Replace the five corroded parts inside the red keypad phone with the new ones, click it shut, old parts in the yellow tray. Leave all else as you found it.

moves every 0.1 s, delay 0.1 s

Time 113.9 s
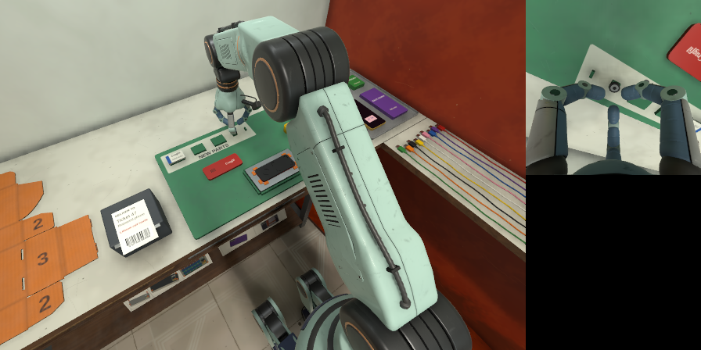C554 R475635397500600500416500446026t500479633i518510632m482511632e512546323

R499513499
R499513499
R500510500
R500506500
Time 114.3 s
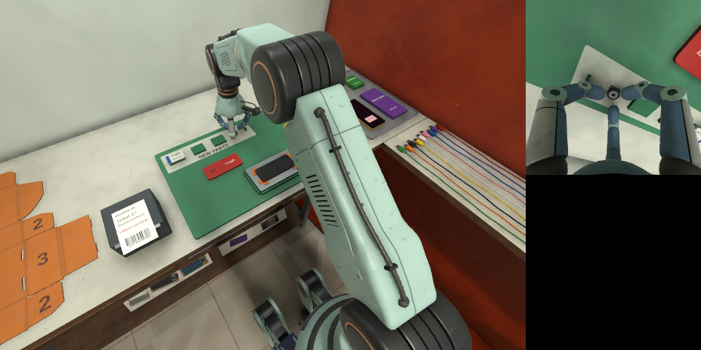C554 R475641397500600500416500446026t500479633i518510632m482511632e512547324

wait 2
R500500500
hold
Rt500505500i496498500m504498500
hold
Rt500505500m504497500
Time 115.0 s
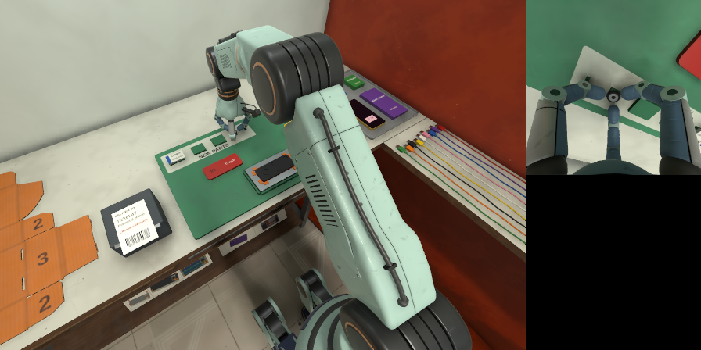C554 R475642397500600500416500446025t500480633i518510632m482510632e511548324

Rt500504500i496498500m504497500
Rt500504500i496498500m504497500
Rt500504500i496498500
Rt500501499i498499499m502499499
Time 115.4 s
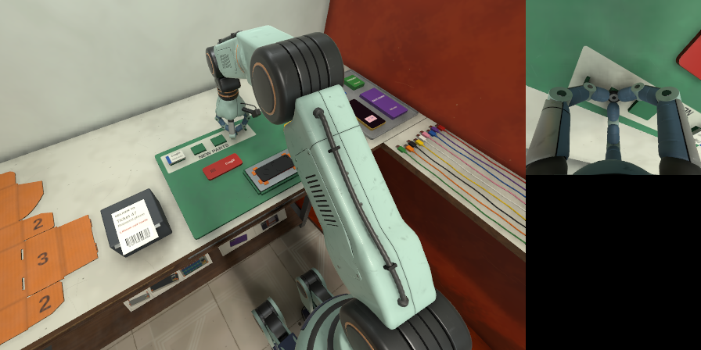C554 R475642397500600500416500446014t500486633i513508632m487507633e511548324

Rt500502497i496497496m505498496
hold
R500498500
R500494500t500503498i495498497m505497497
